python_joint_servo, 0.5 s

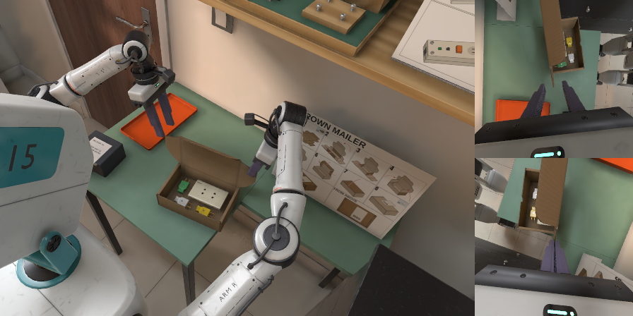R joints 104 13 -94 44 -66 97 -70, 587 -98 173, -9 22 -97, 97 24 -3, 2. L joints 91 35 -57 80 -86 112 -29, 517 186 219, 2 -23 -97, -97 -23 3, 44. Torso joints 271. Base. Camera 68 -341 955, 53 31 -79, 60 -80 9
right.servo_j([1.823, 0.226, -1.637, 0.770, -1.160, 1.697, -1.221])
right.gripper.move(0.002)
left.servo_j([1.587, 0.615, -1.002, 1.397, -1.501, 1.955, -0.500])
left.gripper.move(0.044)
torso.move(0.271)
base.move(0.000, 0.000, 0.000)

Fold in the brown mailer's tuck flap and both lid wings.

right.servo_j([1.821, 0.225, -1.639, 0.770, -1.162, 1.696, -1.220])
right.gripper.move(0.000)
left.servo_j([1.600, 0.664, -1.198, 1.454, -1.443, 1.785, -0.495])
left.gripper.move(0.004)
torso.move(0.273)
